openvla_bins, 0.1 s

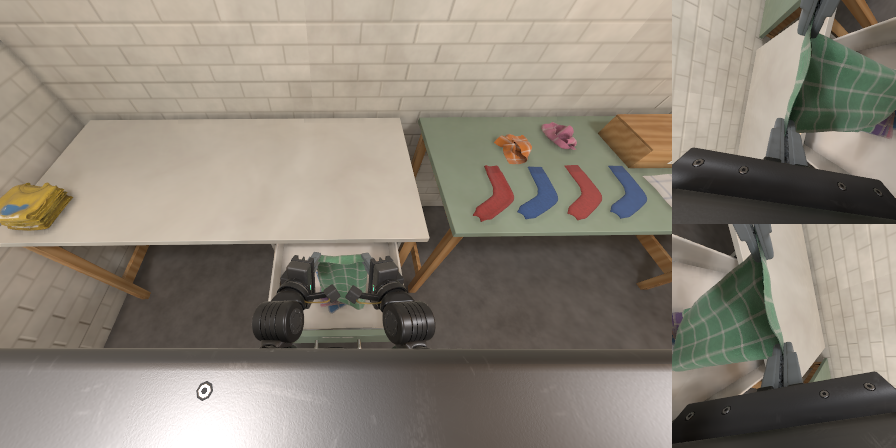R 78 90 644, -27 -44 86, 0 -89 -46, 2. L -51 88 643, 26 -44 86, 0 89 46, 2. Base. Head 0 57. Camera 1593, 0 -54 -84

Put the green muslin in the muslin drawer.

129 135 124 127 126 128 0 129 135 124 127 130 128 9 128 128 128 128 128
